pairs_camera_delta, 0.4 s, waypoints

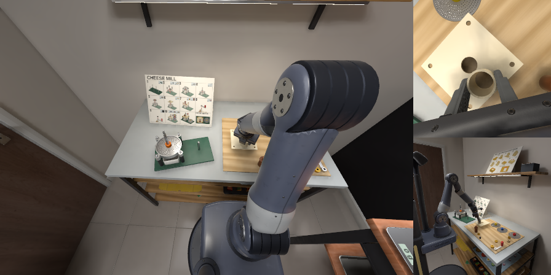R 209 18 746, 21 32 92, 84 43 -34, 41. Base. Camera 680, 0 -62 -78

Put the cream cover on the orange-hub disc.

position x=-126 y=-42 z=-64 rotation rx=-0.1 ry=-3.2 rz=-3.4 grip=-10 | base forward=+0 left=+0 turn_left=+0.0
